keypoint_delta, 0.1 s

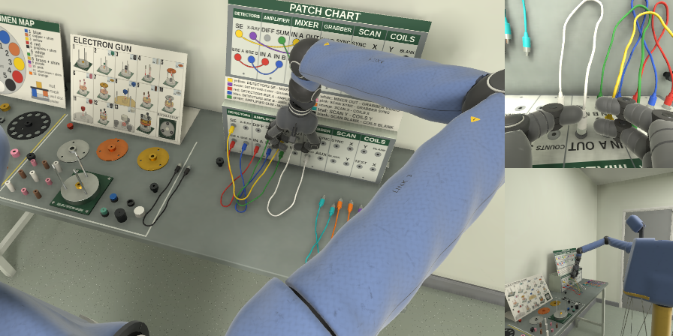R 111 864 838, -5 98 19, -95 -10 28, 14, tips 0 -19 159, 15 18 161, -15 17 160. Base. Camera 1843, 0 75 66, 100 0 0

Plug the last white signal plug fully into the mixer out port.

R502499507496500502505501499t500500499i500500500m500500500 B500500500
